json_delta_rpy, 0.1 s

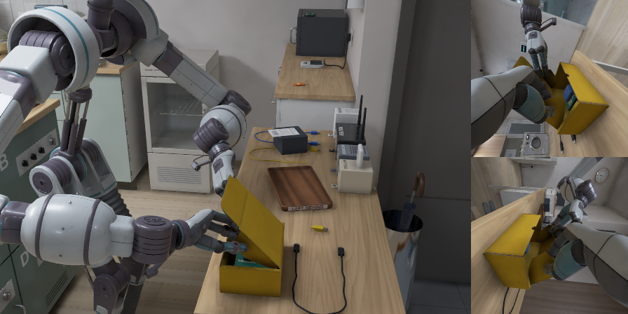R 629 -348 135, 82 34 -46, -29 94 18, 3, tips 21 44 153, 29 67 154, 6 67 153. L 600 -187 132, 71 -7 -70, -12 97 -21, 1, tips 21 -46 152, 29 -67 154, 6 -66 152. Base. Camera 931 -1297 820, -29 86 -42, 95 31 0

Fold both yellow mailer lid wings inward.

{"right": {"grip": 0.00}, "left": {"grip": 0.00}}
